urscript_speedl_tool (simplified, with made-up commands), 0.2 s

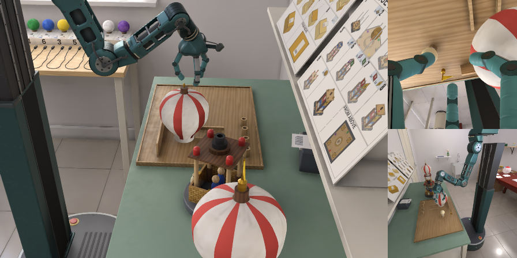R 2 658 1342, 0 100 -1, -71 0 -71, 58, tips 0 -37 153, 32 19 152, -33 19 152. Base. Camera 838, 0 54 84, 100 -1 0

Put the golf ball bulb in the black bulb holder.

speedl(in_tool([-0.152, -0.105, 0.138, -0.01, -0.02, 0.01]), a=5)
rq_move(154)
set_thumb([0.000, 0.000, 0.000])
set_index([0.000, 0.000, 0.000])
set_middle([0.000, 0.000, 0.000])
set_base([0.000, 0.000, 0.00])
